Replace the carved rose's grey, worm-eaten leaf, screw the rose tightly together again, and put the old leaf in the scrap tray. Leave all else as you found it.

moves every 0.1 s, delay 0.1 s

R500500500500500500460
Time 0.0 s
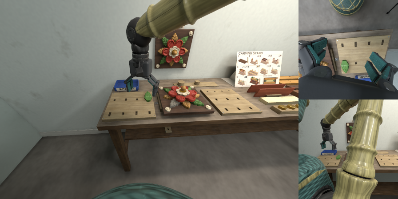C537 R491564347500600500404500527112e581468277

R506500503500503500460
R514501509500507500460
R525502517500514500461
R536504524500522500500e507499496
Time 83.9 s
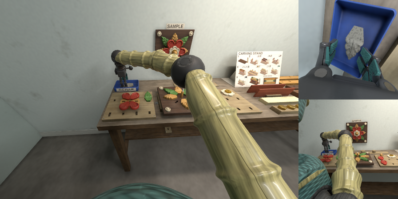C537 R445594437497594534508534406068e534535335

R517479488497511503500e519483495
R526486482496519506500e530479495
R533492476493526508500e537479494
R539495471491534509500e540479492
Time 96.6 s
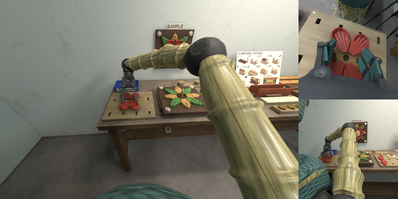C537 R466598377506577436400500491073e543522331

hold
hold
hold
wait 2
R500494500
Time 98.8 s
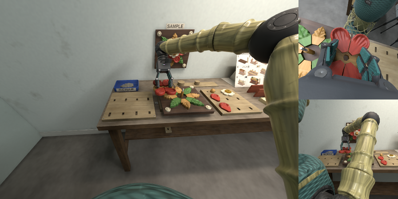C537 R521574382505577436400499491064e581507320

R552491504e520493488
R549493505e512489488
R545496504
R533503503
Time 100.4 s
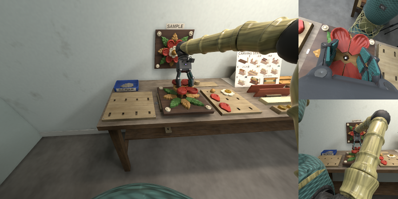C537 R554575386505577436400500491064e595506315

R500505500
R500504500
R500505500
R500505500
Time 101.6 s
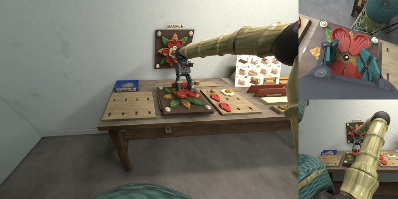C537 R554581386505577436400500491064e595508316

R499505500
R499505500
R499504499
R500504499
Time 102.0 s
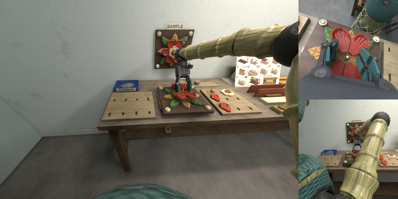C537 R554584386506577436400500491064e595509316

R500504500
R499505500
R499505500
R499505500
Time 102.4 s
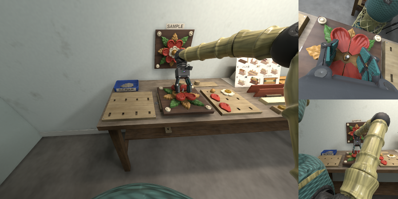C537 R554586386506577436400500491064e596510317

R500504500
R500504500
R500503499
R500502499
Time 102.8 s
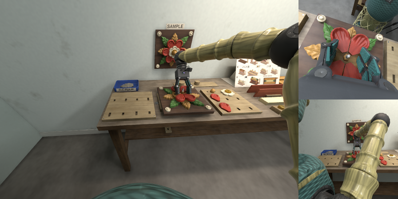C537 R554588386505577436400500491064e596510317

R499501500
hold
hold
R500499500
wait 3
R500500500500500500510
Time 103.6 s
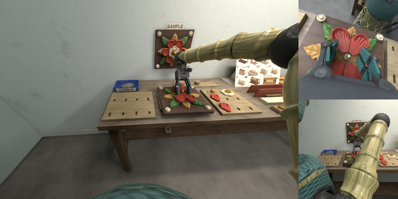C537 R554589386505577436400499491064e596511317

R500500500500500500509
hold
hold
R499496500
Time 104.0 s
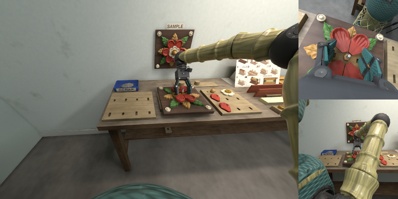C537 R554589386505577436400499491073e596511318

R499488499
R500477499
R501466500
R504463499e500487491
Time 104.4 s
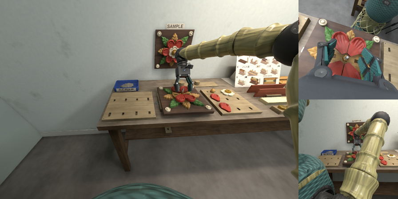C537 R554582386505577436400499491073e595508316

R510470498502500500500e507489489
R520481497504500500500
R531493495507500501500
R541501493512500501500
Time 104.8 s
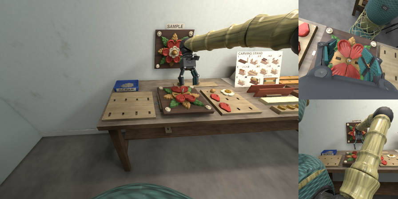C537 R560571385505580440400500491073e598503311

R552508491516500501500e546488462
R559512490520500501500e554491454
R562514490522500502500e556493448
R561512490522500502500e555497446
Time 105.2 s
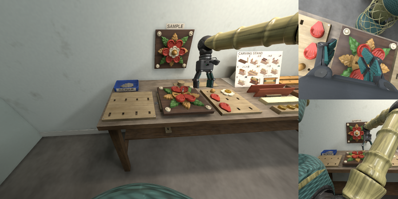C537 R583575382503592462400500491073e616498296

R560512490521500501500e552502446
R556513491519500501500e546507450
R548514492515500501500e538511458
R538517494511500500500e529512470
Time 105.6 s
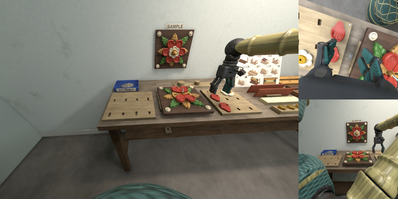C537 R608581378500600490400499491073e639499274

R526523496507500500500e521512482
R516525497504500500500e514511492
R507525499e508509499
R501519500e503506503
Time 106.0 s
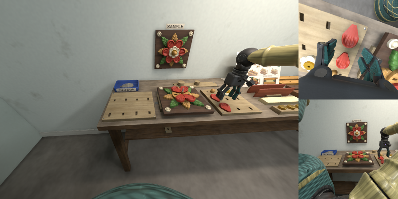C537 R619591377499600500400499491073e649504265

R499510500
hold
hold
hold
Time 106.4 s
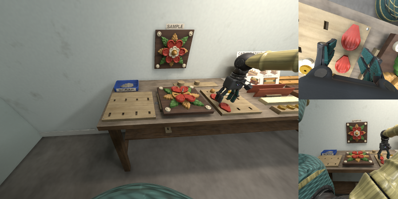C537 R619595377499600500400499491073e650506266

hold
hold
R499499500
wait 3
R499509500500500500496
R499518501
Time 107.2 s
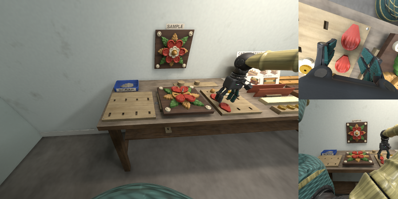C537 R619595377499600500400499491073e650506266

R500519501500500499500
R500515500
R499508499
hold
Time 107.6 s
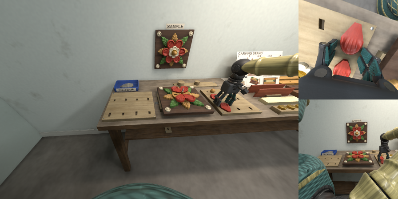C537 R619602377500600500400500491069e650507268

hold
R499499500
R499499500500500500473
hold
hold
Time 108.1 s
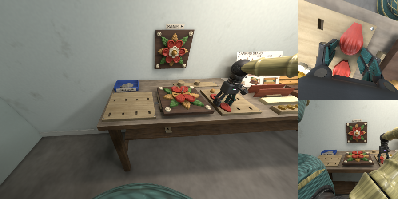C537 R619603377500600500400500491069e650507268

hold
R499499500
R499493500e502501497
R500485500
R500475500
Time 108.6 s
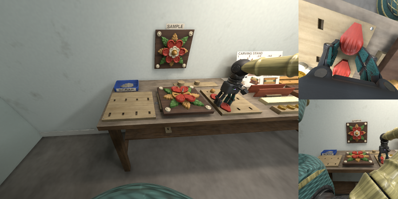C537 R619602377500600500400500491056e650508267

R499467500
R497464500500501500500e495489493
R495467502500503500500e494490496
R489474504500509500500e489488502
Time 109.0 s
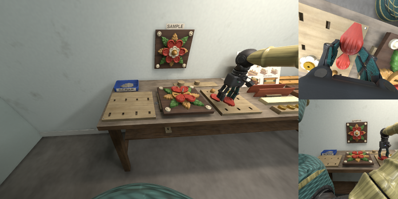C537 R619589377500600500400500491056e649504264

R481480507500515500500
R473485509500523500500
R469489510500530500500
R467493510500535500500e470479514
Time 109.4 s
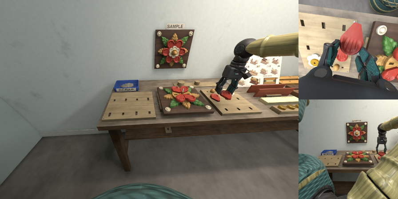C537 R611580379500600500401500514056e642497267

R467495510500537500500e469481514
R469496510500537500500e466480514
R469495511501537500500e464480513
R468494511501537500500e463481513
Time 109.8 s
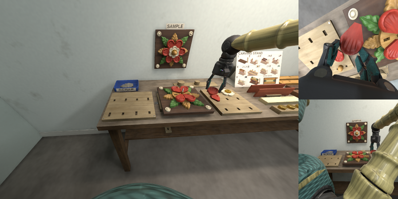C537 R597577383500600500423500564056e627488273

R468496510500536500500e462482513
R468499510500533500500e462485513
R470503510501529500500e465489512
R476509507501521500500
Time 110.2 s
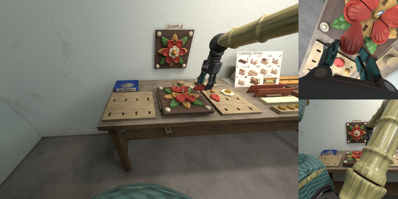C537 R584576388500600500467500594056e610480278

R483514505500514501500
R490518503500507501500
R496519501
R499512499
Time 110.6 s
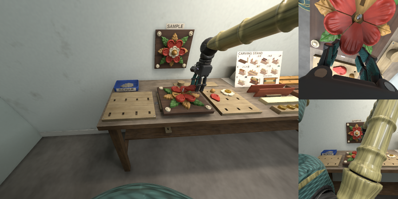C537 R576581390500600500490500599056e601479283

R500503500
R500499500500501500500
hold
hold
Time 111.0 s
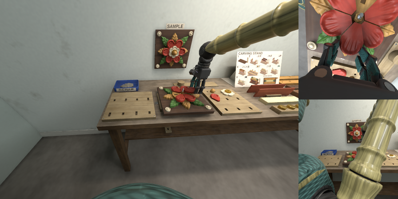C537 R576585390500600500490500600056e601479284

hold
R500501499
R501504498
R502505498500501500500
R501504499
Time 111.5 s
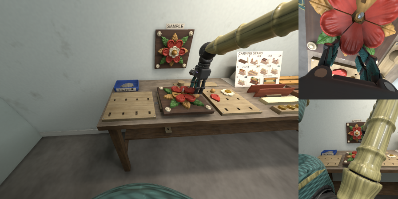C537 R576585390500600500491500600056e601479284

R500502500
R500501500
R500501500
R500502500
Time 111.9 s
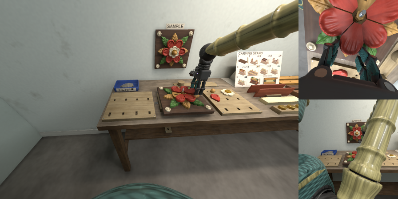C537 R576587390500600500492500600056e601479284

hold
R499501500
R499502500
R499503500
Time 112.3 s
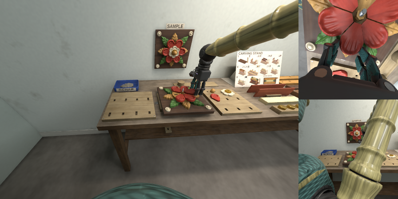C537 R576587390500600500492500600056e601480285

R500504500
R500504499
R500504499
hold
